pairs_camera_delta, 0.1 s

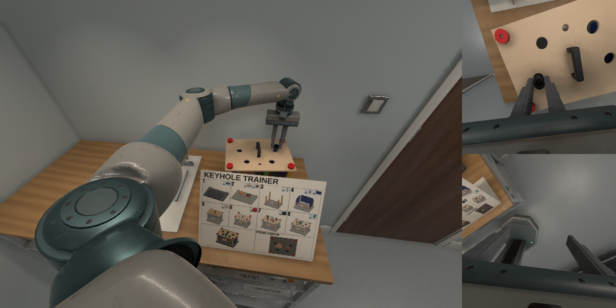R 461 149 158, 0 75 66, 68 49 -55, 128. L 210 -41 830, 0 76 65, -99 -10 11, 24. Base. Head 47 41. Camera 719, 0 -75 -66

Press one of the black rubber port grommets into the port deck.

R: position x=+0 y=+0 z=+0 rotation rx=+0.0 ry=+0.0 rz=+0.0 | L: position x=+1 y=+4 z=+2 rotation rx=+0.5 ry=+0.0 rz=+0.0 grip=-24 | base forward=+0 left=+0 turn_left=+0.0
